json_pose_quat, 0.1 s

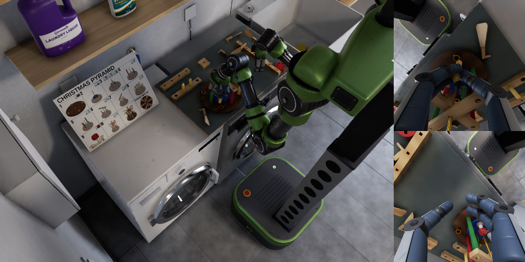R 459 -114 1002, -6 2 -100, -77 64 6, 21, tips 0 -19 145, 12 19 147, -12 19 147. L 460 152 1005, -5 -5 -100, 76 65 -7, 0, tips 0 8 145, 12 -4 145, -12 -14 146. Base. Camera -123 863 2198, 37 -36 -86, -68 -73 1
{"right": {"position": [0.459, -0.114, 1.002], "rotation": [0.021, 0.425, -0.905, -0.022], "gripper": 0.021, "thumb": [0.000, -0.019, 0.145], "index": [0.012, 0.019, 0.147], "middle": [-0.012, 0.019, 0.147]}, "left": {"position": [0.460, 0.152, 1.005], "rotation": [0.014, -0.419, -0.907, 0.033], "gripper": 0.000, "thumb": [0.000, 0.008, 0.145], "index": [0.012, -0.004, 0.145], "middle": [-0.012, -0.014, 0.146]}, "base": [0.000, 0.000, 0.000]}

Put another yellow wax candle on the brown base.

{"right": {"index": [0.012, 0.019, 0.146], "middle": [-0.012, 0.018, 0.147]}, "left": {"position": [0.455, 0.138, 0.987], "rotation": [0.017, -0.418, -0.907, 0.042], "thumb": [0.000, 0.003, 0.142], "index": [0.012, -0.004, 0.146], "middle": [-0.012, -0.005, 0.143]}}
